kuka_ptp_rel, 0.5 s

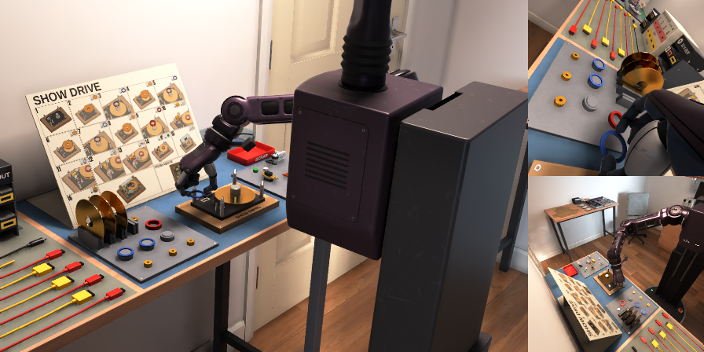R joints 58 54 -71 86 97 -52 -42, 515 -197 77, -2 1 -100, 46 89 0, 17, tips 14 18 91, 15 58 92, 5 37 57, -8 35 51, -18 34 46. Torso joints 742. Base. Camera -380 842 754, 52 -75 -41, -81 -59 6

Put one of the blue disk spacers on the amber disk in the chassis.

PTP_REL {A1 -0.92, A2 4.94, A3 2.96, A4 -14.03, A5 12.03, A6 -6.79, A7 -18.53}
GRIP(14.0)
